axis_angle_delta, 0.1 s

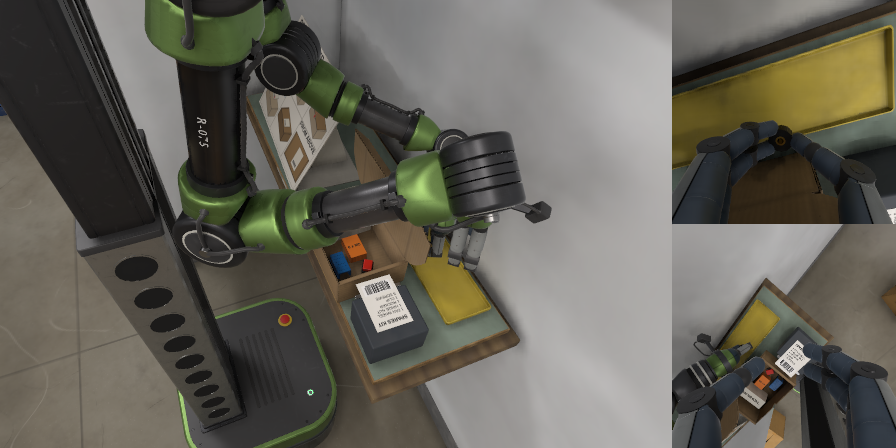R 360 -304 354, 14 0 -99, -70 -71 -10, 39, tips 0 -29 146, 12 28 147, -12 27 147. L 446 -134 90, 0 0 -100, -38 -92 0, 12, tips 0 15 144, 12 -14 146, -12 -15 146. Base. Camera 16 -600 885, 25 58 -77, 93 -37 2

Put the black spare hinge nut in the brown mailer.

right position: 0.0 0.0 0.0; gripper: 4.0; thumb: 0.0 0.0 0.0; index: 0.0 0.0 0.0; middle: 0.0 0.0 0.0
left position: 0.0 0.0 0.1; rotation: 0.45 0.81 0.37 0.1; gripper: 0.0; thumb: 0.0 -1.1 -0.4; index: 0.0 1.0 -0.4; middle: 0.0 1.1 -0.4
base: 0.0 0.0 0.0
